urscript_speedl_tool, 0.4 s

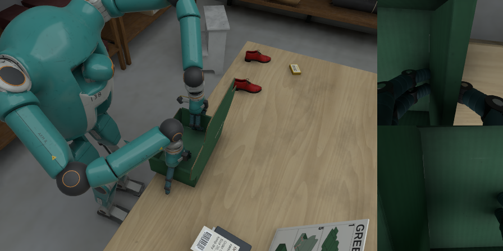R -52 863 533, 3 100 0, 40 -1 92, 126, tips 0 -82 141, 12 81 142, -12 81 143. L 37 844 748, 12 99 -6, 41 0 91, 18, tips 0 16 144, 12 -19 145, -12 -19 146. Base. Camera 1674, -1 75 66, 100 1 0

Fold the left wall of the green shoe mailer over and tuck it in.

speedl(in_tool([0.000, 0.000, 0.000, 0.00, 0.00, 0.00]), a=5) # right
rq_move(0) # right
set_thumb([0.000, 0.000, 0.000]) # right
set_index([0.000, 0.000, 0.000]) # right
set_middle([0.000, 0.000, 0.000]) # right
speedl(in_tool([0.000, 0.000, 0.000, 0.00, 0.00, 0.00]), a=5) # left
rq_move(255) # left
set_thumb([0.000, -0.015, -0.005]) # left
set_index([0.000, 0.010, -0.003]) # left
set_middle([0.000, 0.012, -0.005]) # left
set_base([0.000, 0.000, 0.000])
